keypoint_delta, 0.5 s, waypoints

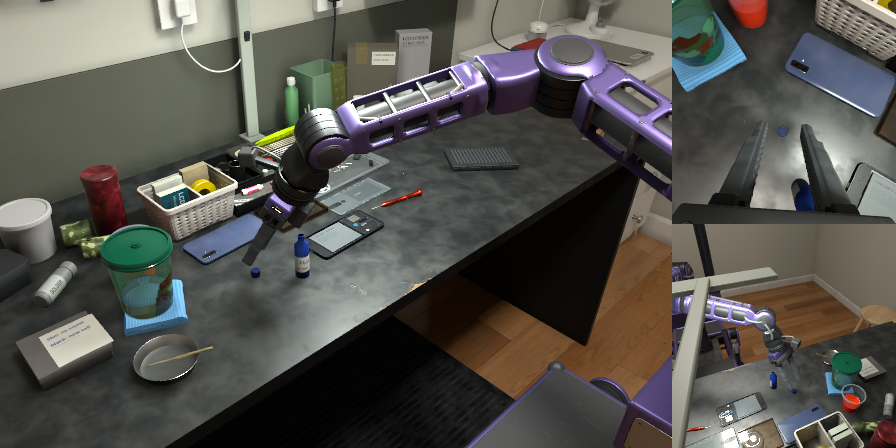R -128 559 785, -46 88 16, 34 1 94, 36. Camera 614, 0 54 84, 100 0 0

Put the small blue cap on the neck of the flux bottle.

R501503500499499501499499501
